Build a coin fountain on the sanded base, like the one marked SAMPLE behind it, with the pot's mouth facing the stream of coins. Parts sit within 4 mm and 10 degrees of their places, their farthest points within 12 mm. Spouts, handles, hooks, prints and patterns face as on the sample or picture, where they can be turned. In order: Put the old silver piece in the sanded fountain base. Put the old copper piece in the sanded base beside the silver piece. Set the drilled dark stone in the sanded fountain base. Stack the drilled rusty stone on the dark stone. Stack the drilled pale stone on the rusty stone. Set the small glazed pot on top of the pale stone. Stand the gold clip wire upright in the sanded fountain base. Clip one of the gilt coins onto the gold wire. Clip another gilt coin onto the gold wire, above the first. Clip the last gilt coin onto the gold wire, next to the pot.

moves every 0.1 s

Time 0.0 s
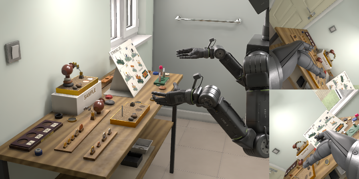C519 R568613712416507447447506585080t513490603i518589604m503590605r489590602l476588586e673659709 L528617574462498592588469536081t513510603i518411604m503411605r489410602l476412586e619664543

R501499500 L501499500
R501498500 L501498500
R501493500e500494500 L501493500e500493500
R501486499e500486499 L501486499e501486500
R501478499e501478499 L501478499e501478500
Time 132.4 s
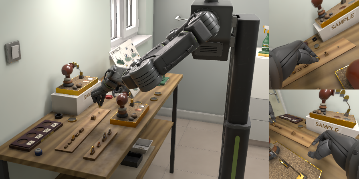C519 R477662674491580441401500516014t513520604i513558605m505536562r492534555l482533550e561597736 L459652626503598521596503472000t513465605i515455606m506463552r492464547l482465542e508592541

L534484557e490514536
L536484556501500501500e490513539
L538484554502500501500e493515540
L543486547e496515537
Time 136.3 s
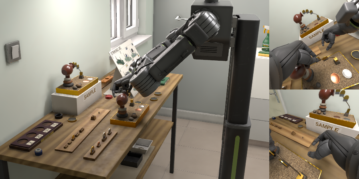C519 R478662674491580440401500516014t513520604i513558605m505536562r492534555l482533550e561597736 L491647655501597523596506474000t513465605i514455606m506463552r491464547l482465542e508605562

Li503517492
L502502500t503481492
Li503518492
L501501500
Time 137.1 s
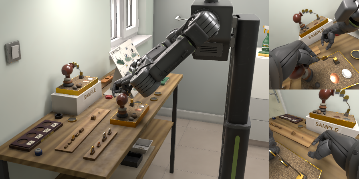C519 R478662674491580440401500516014t513520604i513558605m505536562r492534555l482533550e561597736 L491648656501597523596506474000t513464605i514455606m506463552r491464547l482465542e509605563

L502497503
L503495506
L503495506
hold
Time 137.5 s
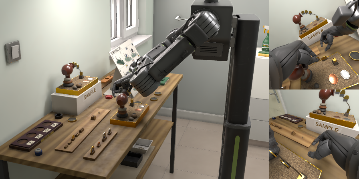C519 R478662674491580440401500516014t513520604i513558605m505536562r492534555l482533550e561597736 L492647658501597523596506474000t513464605i514455606m506463552r491464547l482465542e509605564

L502498502
hold
hold
hold
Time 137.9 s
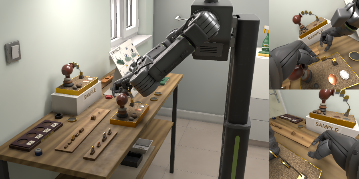C519 R478662674491580440401500516014t513520604i513558605m505536562r492534555l482533550e561597736 L492647658501597523596506474000t512464605i514455606m506463552r491464547l482465542e509606565

hold
L501499500
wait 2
L501500498
L500502496
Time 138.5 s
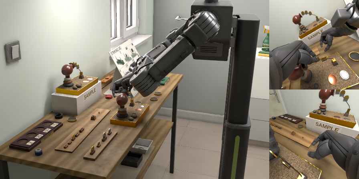C519 R478662674491580440401500516014t513520604i513558605m505536562r492534555l482533550e561597736 L492647658501597523596506474000t512464605i514455606m506463552r491464547l482465542e508606565

L500503495
L500503495
L500502496
hold
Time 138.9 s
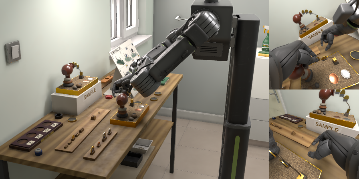C519 R478662674491580440401500516014t513520604i513558605m505536562r492534555l482533550e561597736 L492648657501597524596506474000t512464605i514455606m506463552r491464547l482465542e509606564

hold
Lt504483493
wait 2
Lt502491497i502509497
Lt499500500i500499500
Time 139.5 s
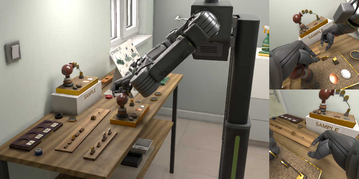C519 R478662674491580440401500516014t513520604i513558605m505536562r492534555l482533550e561597736 L491648656501597523596506474000t513464605i514455606m506463552r491464547l482465542e509606563

Lt500501500
Lt500502500i499499500
Lt500502500i499499500
Lt501503500i500498500
Lt500508499i499492499m500501504r500502502l500501502
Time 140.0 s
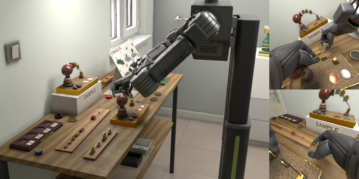C519 R478662674491580440401500516014t513520604i513558605m505536562r492534555l482533550e561597736 L491648656501597523596506474000t512467605i513453606m506463552r491464547l482465542e509606563

Li499493499r500501502l500501504
Lt500506500i499495500m500501506r500502505l500501503
Li500499500r500500504l501501505
L501499499r500500503
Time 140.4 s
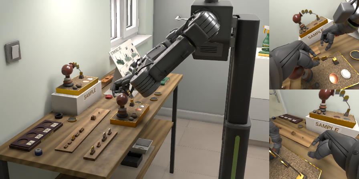C519 R478662674491580440401500516014t513520604i513558605m505536562r492534555l482533550e561597736 L491648657501597523596506474007t512475605i513446606m506464558r491466552l481467547e509606563

L501497499m500500502r500500502l501500503
Lr500500502
Lm500500502l500500501
hold
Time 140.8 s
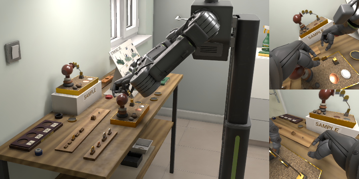C519 R478662674491580440401500516014t513520604i513558605m505536562r492534555l482533550e561597736 L492647656501597523596506474007t512475605i513447605m506464561r491465554l482467550e509606563

Lm499500502r500500501
hold
Lm500499501r500501501
R501499498 L501497499
R498497492 L501489499e495494500
R496495486 L500479496e492490497
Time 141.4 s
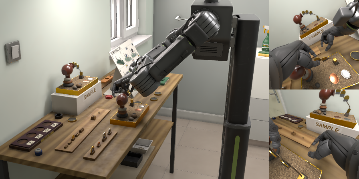C519 R477661673491580440401500516014t513520604i513558605m505536562r492534555l482533550e560597736 L492646656501597523596506474007t512475605i513447605m506463562r491466555l482467550e508605563

R495493483 L490474483e491484484
R495494484 L478476468501501499500e493479468
R497495489 L466482455e497475454
L461489448502501498500e501473448
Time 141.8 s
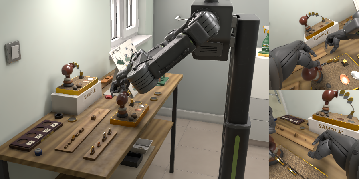C519 R475660668491580441401500516014t513520604i513558605m505536562r492534555l482533550e558598734 L484639647501597524596505473007t512475605i513447605m506463562r491466555l482467550e506599555

L457496444e506473448
L457501443502501498500e509473451
L457508444
L457513445501501499500
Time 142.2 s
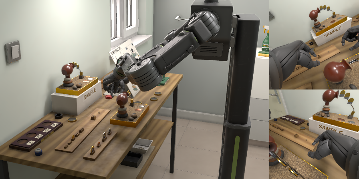C519 R475660668490580441401500516014t513520604i513558605m505536562r492534555l482533550e558598734 L469640629504597526596503472007t512475605i513447605m506463562r491466555l482467550e508591539

L458519446501500499500
L458523446501500499500
L459526447502501499500
L460527447502501499500
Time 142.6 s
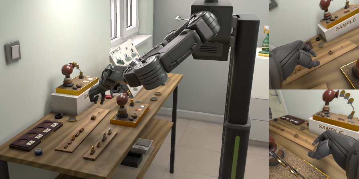C519 R475660668491580441401500516014t513520604i513558605m505536562r492534555l482533550e558598734 L455647612506596527596502471007t512475605i513447605m506463562r491466555l482467550e512586530

L460528448502501499500e498489495
L460528448501500499500
L460528449501500499500
L461527450501500499500
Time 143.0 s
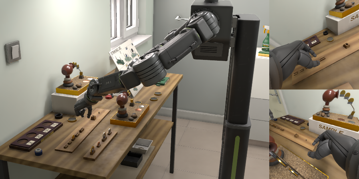C519 R475660668491580441401500516014t513520604i513558605m505536562r492534555l482533550e558598734 L442657595508595529596501470007t512475605i513447605m506463562r491466555l482467550e511583529

L465525455
L470524462501500500500
L479526474
L488528484
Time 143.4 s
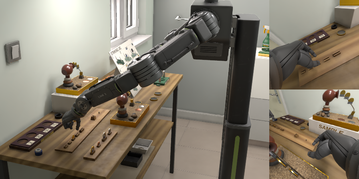C519 R475660668491580441401500516014t513520604i513558605m505536562r492534555l482533550e558598734 L432666584509595530596500470007t512475605i513447605m506463562r491466555l482467550e508585534

L495526493
L500522498
L501514500
hold
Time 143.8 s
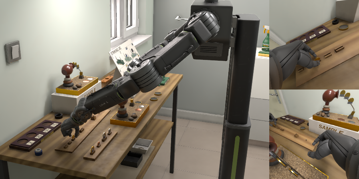C519 R475660668491580441401500516014t513520604i513558605m505536562r492534555l482533550e558598734 L431673582509595530596500470007t512475605i513447605m506463562r491466555l482467550e508592539

hold
hold
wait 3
L502498501
hold
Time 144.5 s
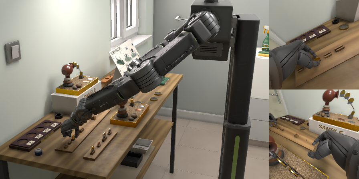C519 R475660668491580441401500516014t513520604i513558605m505536562r492534555l482533550e558598734 L431673583509595530596500470007t512475605i513447605m506463562r491466555l482467550e508592540

hold
hold
L502500501t500496500i500503500
L502501502t500494500i500505500
Lt500494500i500505500
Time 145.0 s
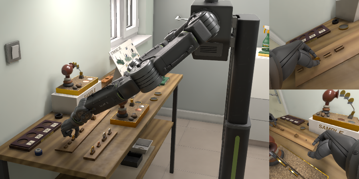C519 R475660668491580441401500516014t513520604i513558605m505536562r492534555l482533550e558598734 L431673583509595530596500470003t513472605i513449606m506463562r491466555l482467550e508592540

Lt500494500i501506500
Lt500494500i501506500
Lt500494500i501506500
Lt500496499
